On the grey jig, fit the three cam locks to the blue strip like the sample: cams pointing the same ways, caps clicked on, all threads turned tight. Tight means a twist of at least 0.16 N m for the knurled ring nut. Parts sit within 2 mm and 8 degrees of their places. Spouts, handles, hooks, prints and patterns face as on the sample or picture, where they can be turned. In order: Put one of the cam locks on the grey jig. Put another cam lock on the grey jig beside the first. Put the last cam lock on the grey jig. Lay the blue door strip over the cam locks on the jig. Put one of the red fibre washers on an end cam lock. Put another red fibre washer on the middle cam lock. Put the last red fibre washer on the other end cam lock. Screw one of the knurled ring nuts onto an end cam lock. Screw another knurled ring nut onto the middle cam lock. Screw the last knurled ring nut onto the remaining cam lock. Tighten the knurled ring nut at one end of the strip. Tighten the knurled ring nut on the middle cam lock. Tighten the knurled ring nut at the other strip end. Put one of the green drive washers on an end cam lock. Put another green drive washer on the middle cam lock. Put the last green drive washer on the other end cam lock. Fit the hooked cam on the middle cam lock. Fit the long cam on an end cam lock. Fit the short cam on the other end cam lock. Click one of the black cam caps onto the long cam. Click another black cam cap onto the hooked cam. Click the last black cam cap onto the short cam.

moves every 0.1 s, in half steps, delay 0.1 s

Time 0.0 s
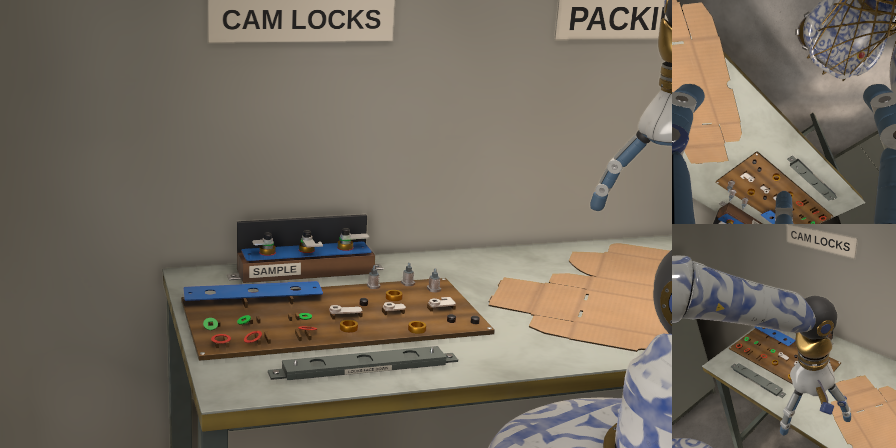C519 R603598542501600500417501444142t500418647i571541647m429541647e585504468

hold
B503500500
B510501500
B521502500
B530502500
B537502500
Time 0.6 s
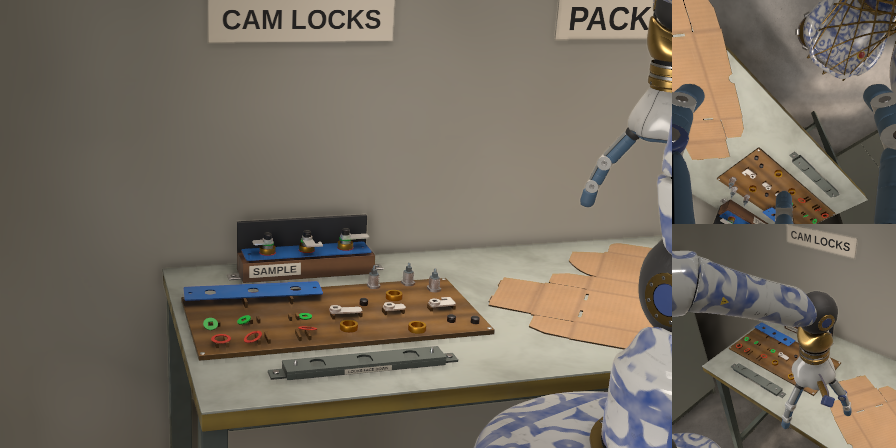C519 R598598548501600500417501444142t500418647i571541647m429541647e580504474

B541503500
B542503499
B542503499
B537503500
B530502500
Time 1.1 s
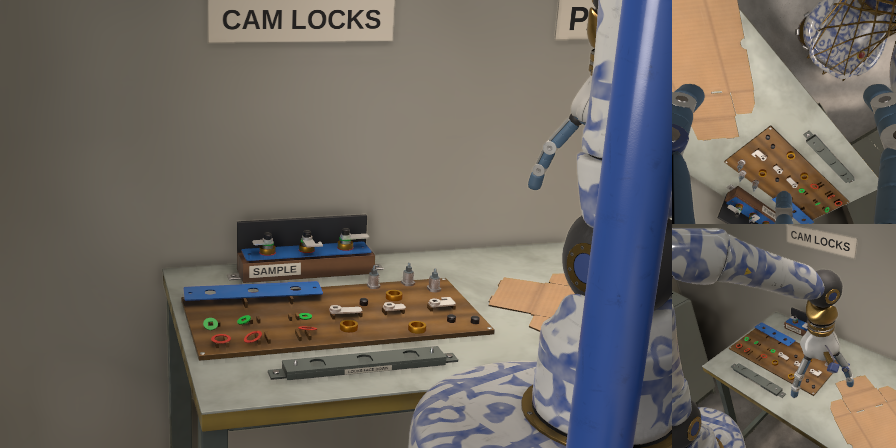C519 R585598565501600500417501444142t500418647i571541647m429541647e567504491

B522501500
B512501500
hold
hold
hold
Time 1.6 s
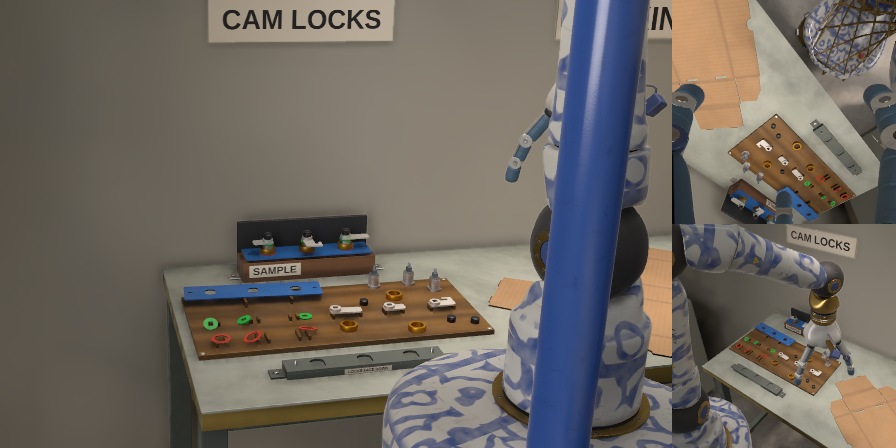C519 R581598570501600500417501444142t500418647i571541647m429541647e563504496

hold
hold
hold
hold
R497502503500502500500t500506500i495497500m505497500
R494506507500506500500t500512500i490494500m510494500
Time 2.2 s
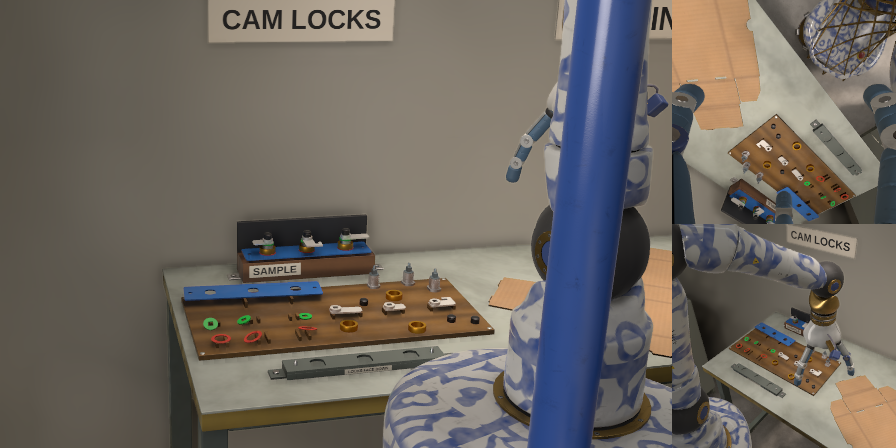C519 R581598570501600500417501445141t500421647i568539647m432539647e563504496

R489512515500512500500i490494500m510494500
R483518522500516500500t500509499i491495499m509495499
R477526529500522500500t500506500i491495500m509495500
R473530535500526500500t500506500i490495500m510495500
R472530537500528500500t500506500i490494500m510494500
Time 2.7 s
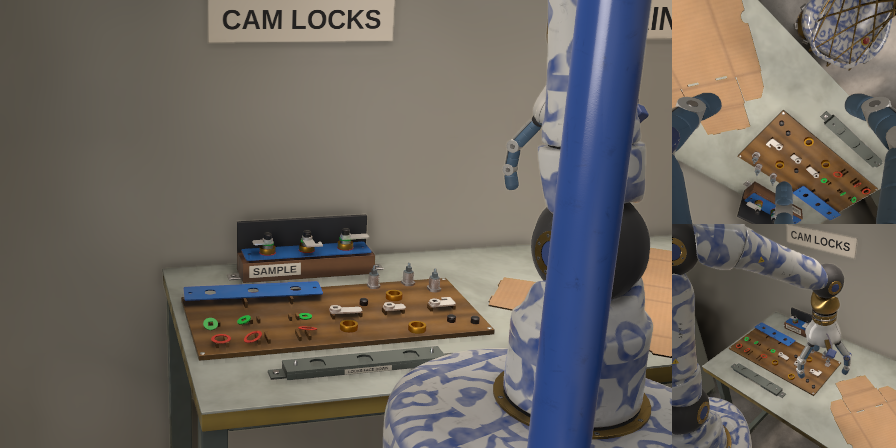C519 R576604577501600500409501459111t500434647i554531647m446531647e557506504

R472530537500528500500t500507500i490494500m510494500
R474532537501526502500t500507500i490494500m510494500
R474532537503526501500t500508500i490494500m510494500
R472530537502528499500t500508500i490494500m510494500
R471530535500528500500t500509500i490494500m510494500
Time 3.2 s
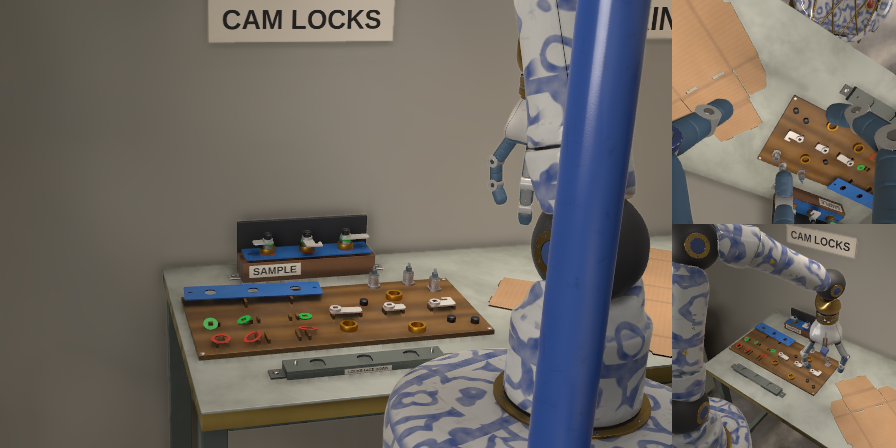C519 R569612586501600500401501483082t500445647i540523647m460523647e549512516

R472530537500528500500t500509500i489494500m511494500
R472532537500528500500t500509500i489494500m511494500
R472530537503528501500t500512500i489494500m511494500
R474530537503526501500t500512500i489494500m511494500e469530534
R474530537502528499500t500512500i495497500m505497500
